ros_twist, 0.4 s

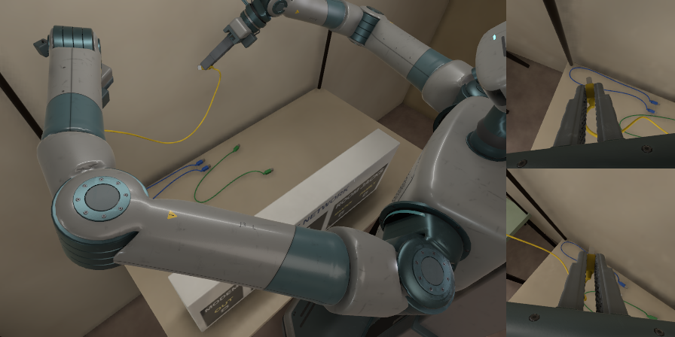R 755 -57 471, 52 53 -67, 34 -85 -40, 12. L 809 300 465, 40 1 -92, 29 -95 11, 12. Base. Camera 154 511 997, 38 -50 -78, -80 -60 0

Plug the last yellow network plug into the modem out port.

right_twist: {linear: {x: 0.001, y: 0.001, z: -0.001}, angular: {x: 0.00, y: 0.00, z: 0.00}}
right_gripper: {position: 0.000}
left_twist: {linear: {x: 0.000, y: 0.000, z: 0.000}, angular: {x: 0.00, y: 0.00, z: 0.00}}
left_gripper: {position: 0.000}
cmd_vel: {linear: {x: -0.170, y: 0.114}, angular: {z: -0.063}}
